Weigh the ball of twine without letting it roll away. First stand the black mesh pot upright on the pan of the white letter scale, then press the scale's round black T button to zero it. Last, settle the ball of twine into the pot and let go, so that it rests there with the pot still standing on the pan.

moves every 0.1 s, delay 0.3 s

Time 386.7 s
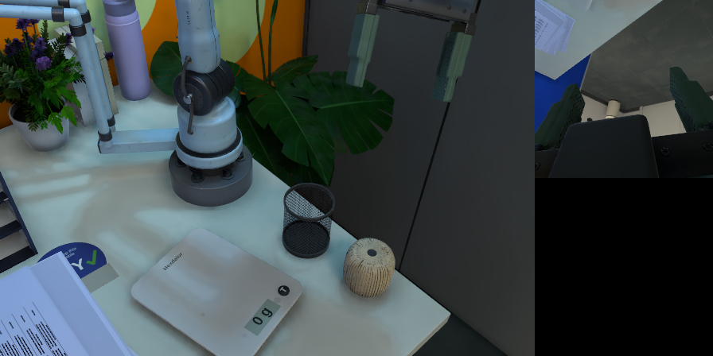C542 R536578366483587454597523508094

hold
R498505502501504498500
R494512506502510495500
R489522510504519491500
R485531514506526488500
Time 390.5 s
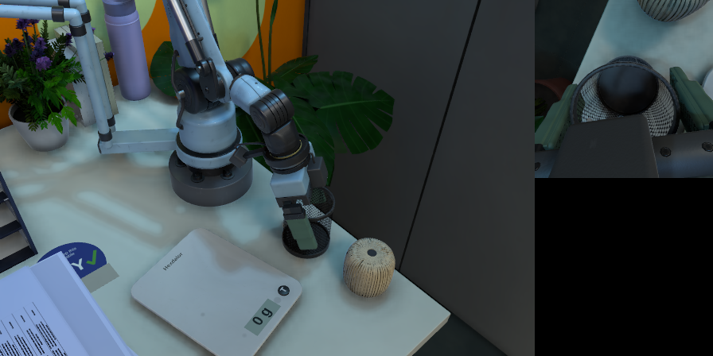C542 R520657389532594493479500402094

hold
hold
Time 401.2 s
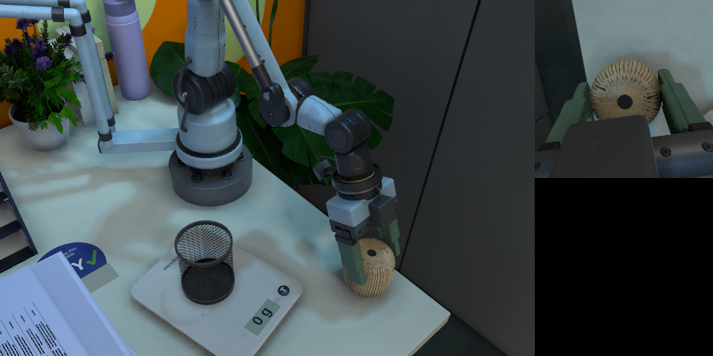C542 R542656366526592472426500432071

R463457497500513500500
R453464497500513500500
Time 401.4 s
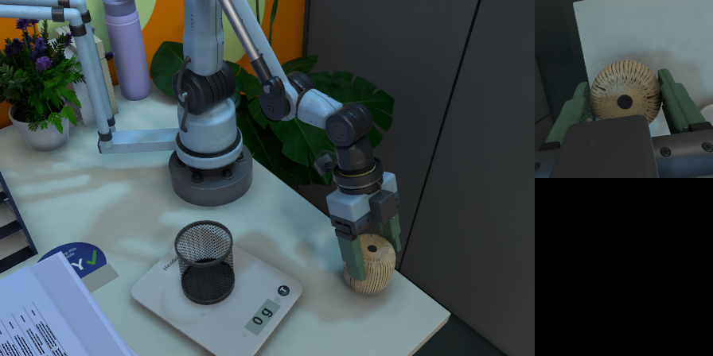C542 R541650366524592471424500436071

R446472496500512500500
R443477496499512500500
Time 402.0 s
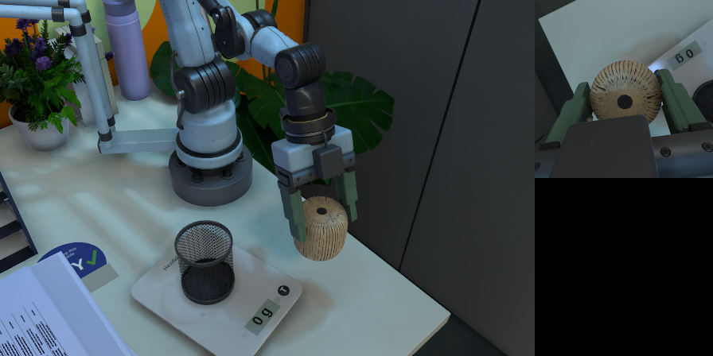C542 R515630364517592466410500456071

R442488496500512501500
R447496496500512501500
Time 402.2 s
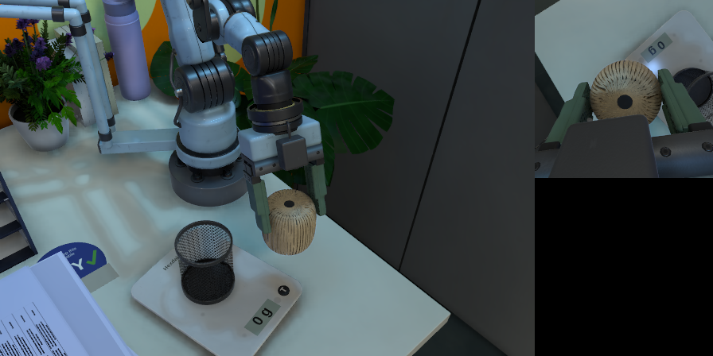C542 R506627364515592465408501462071

R463505497500511501500
R480512499500509500500
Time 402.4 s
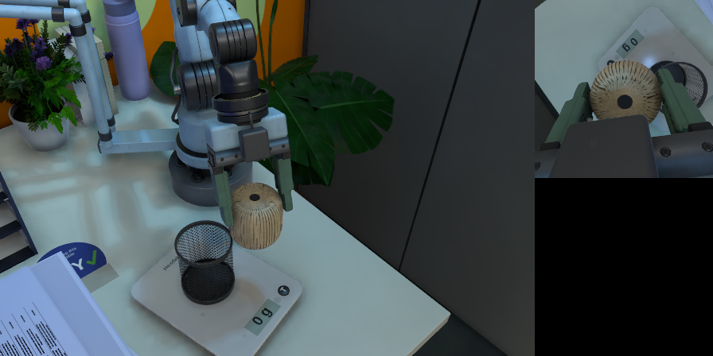C542 R492623363512592464405501470071

R493510499
R498505499500502500500
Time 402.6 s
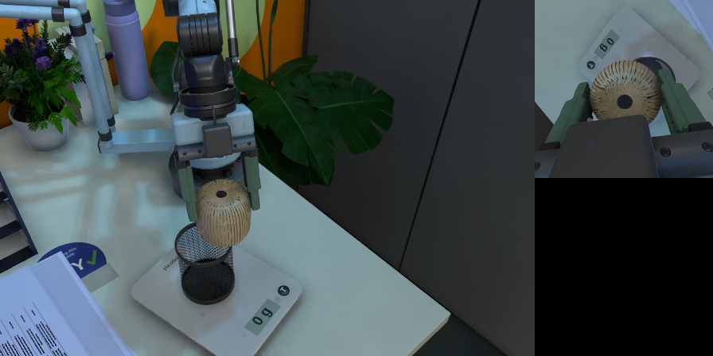C542 R482622362509592463402500478071

hold
hold
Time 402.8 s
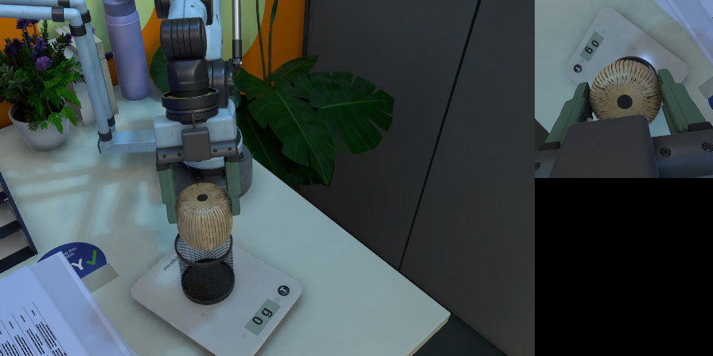C542 R479625362507592463401500484071

hold
R500504500
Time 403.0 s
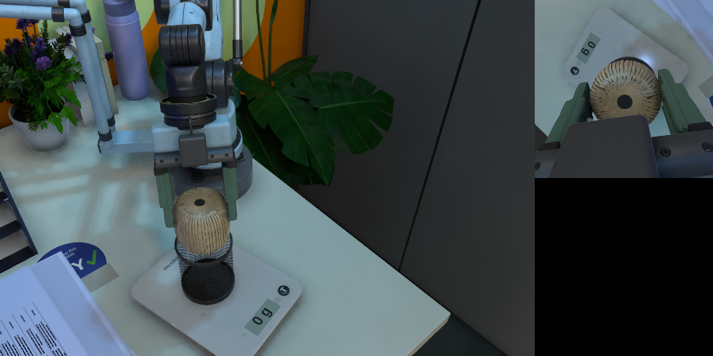C542 R479626361506592463401500484071

R500508499
R500511499
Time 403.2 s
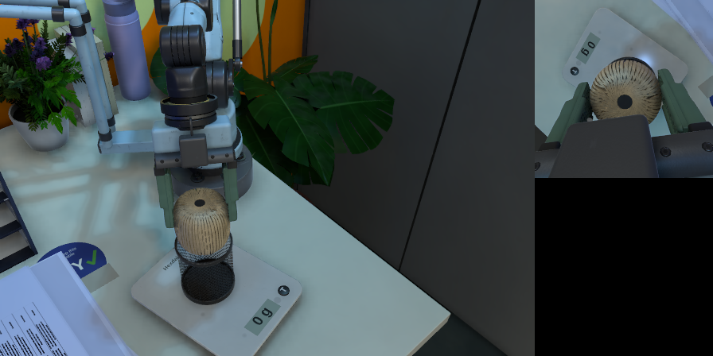C542 R479626361506593463401500484071

R500512499
R500511500
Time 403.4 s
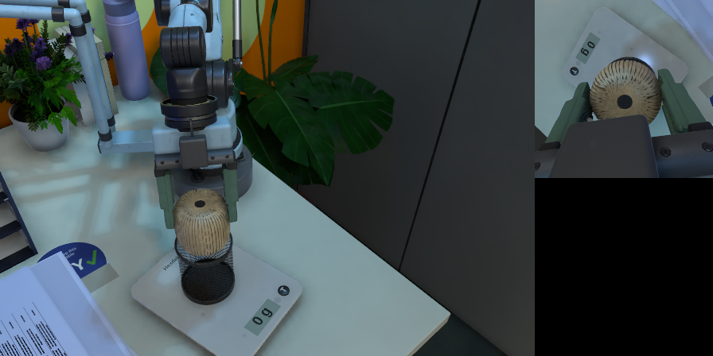C542 R479627361506593463401500484071

R500508500
R500506500
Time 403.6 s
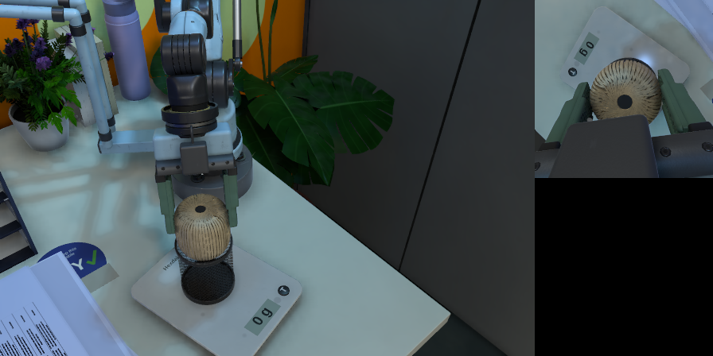C542 R479629361506592463401500484071

R500505500
hold
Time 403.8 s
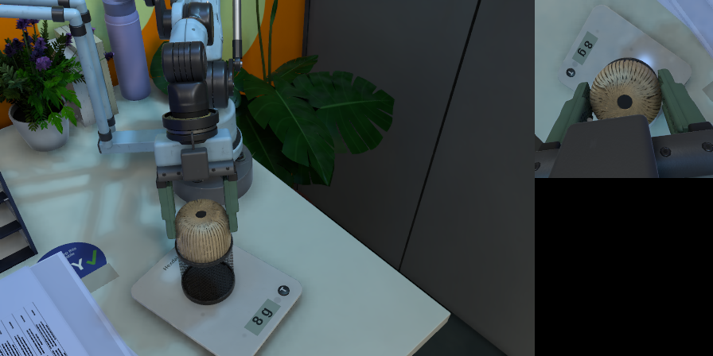C542 R479631361506592462401500484071

hold
R500501500500500500523
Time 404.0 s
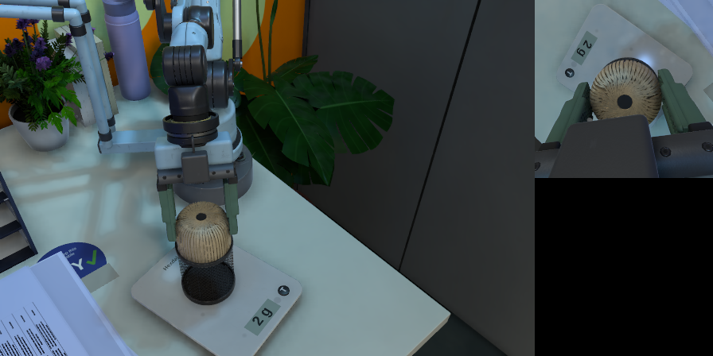C542 R479632361506592462401500484071

hold
hold
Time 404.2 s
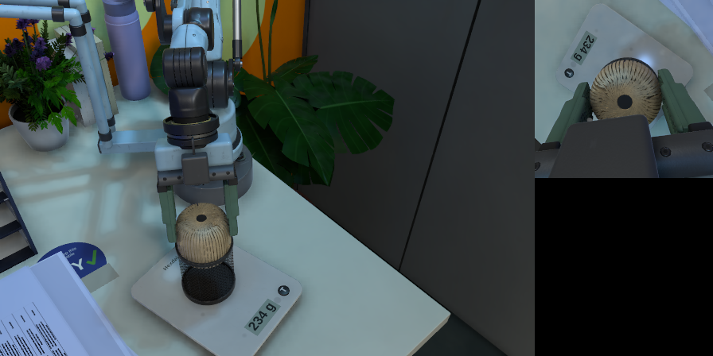C542 R479632361506592462401500484071

hold
hold
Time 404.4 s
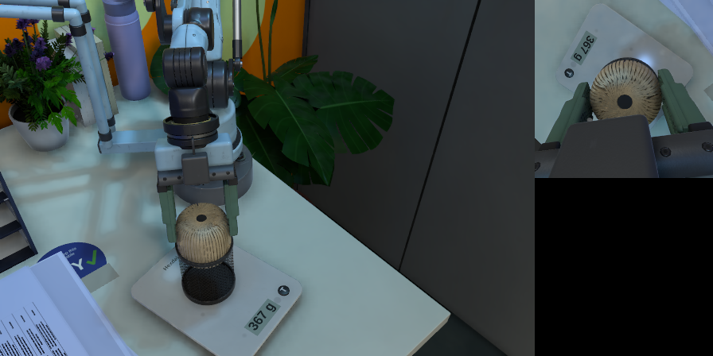C542 R479632361506592462401500484071

hold
R500499501
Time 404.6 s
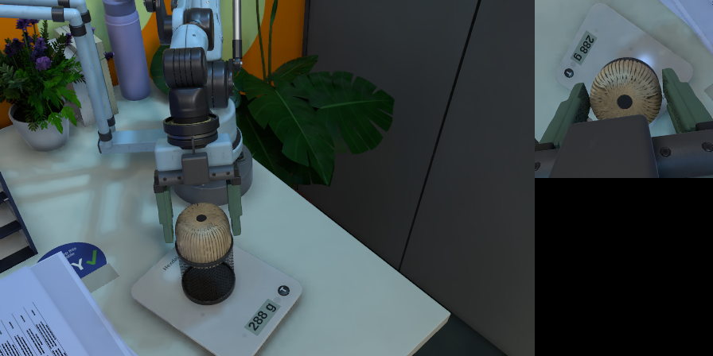C542 R479633361506592462401500484093

R500493503
R499485505
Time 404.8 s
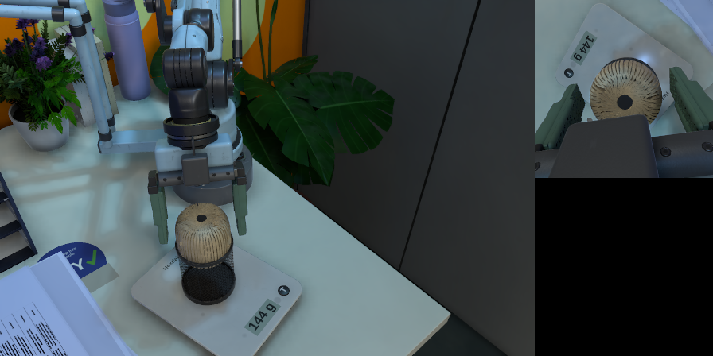C542 R479633361506592462401500484094

R499474508
R498466510
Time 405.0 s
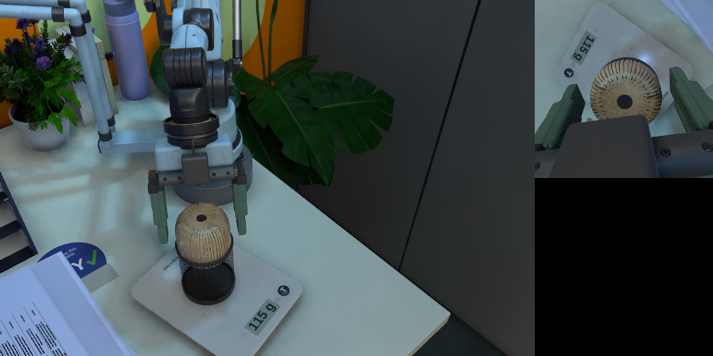C542 R479632361506592462401500484094

R498463511
R498464511
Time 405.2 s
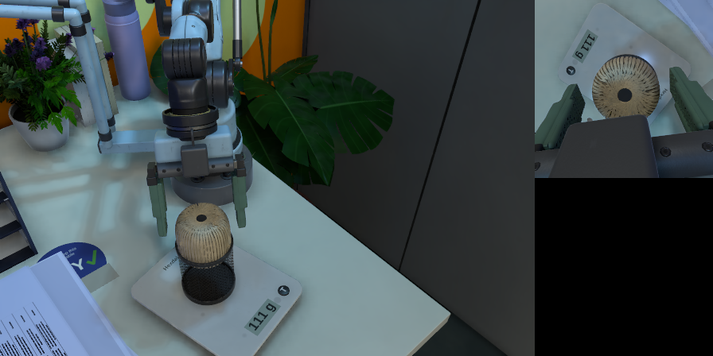C542 R479629362506592462401500484094

R499472509
R499481506
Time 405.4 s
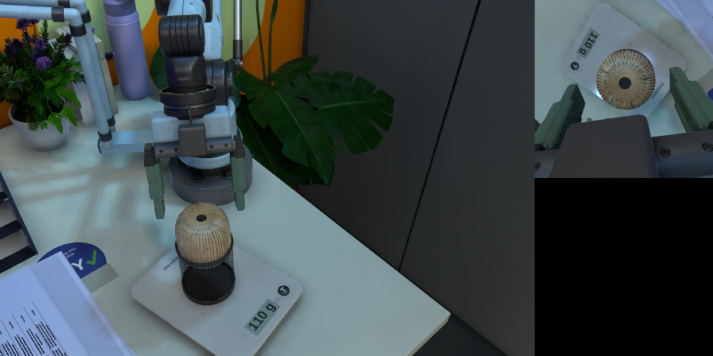C542 R478620365506592462401500484094

R500491503
hold
